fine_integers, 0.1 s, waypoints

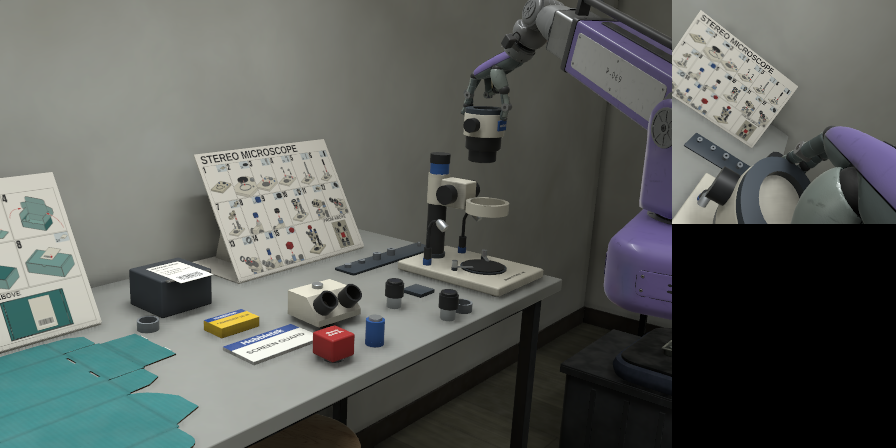R 537 -373 379, 1 1 -100, 96 -29 1, 80, tips 15 0 122, 24 96 121, 5 93 123, -8 29 64, -17 31 56. Base. Camera -48 1162 530, 51 -82 -24, -85 -53 3
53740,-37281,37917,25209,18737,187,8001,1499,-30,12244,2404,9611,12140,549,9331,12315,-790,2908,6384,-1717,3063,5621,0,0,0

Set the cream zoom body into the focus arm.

52980,-39282,35577,25424,18478,-15,6599,1604,3012,12024,2297,8572,12335,615,7843,12207,-818,2939,6236,-1644,3109,5770,51,17,-1
